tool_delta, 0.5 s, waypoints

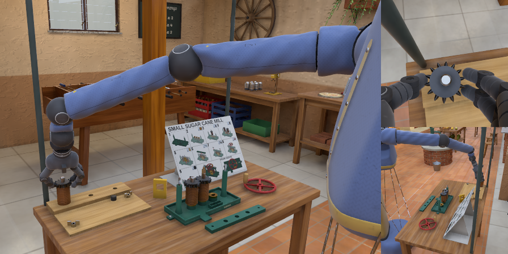R -474 572 1202, -22 86 46, 90 -1 44, 56, tips 0 -39 177, 15 39 179, -15 39 178. Base. Camera 685, 1 27 96, 100 -3 0

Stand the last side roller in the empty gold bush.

R500500500500500500480t500534488i500473492m500471492 B500500500
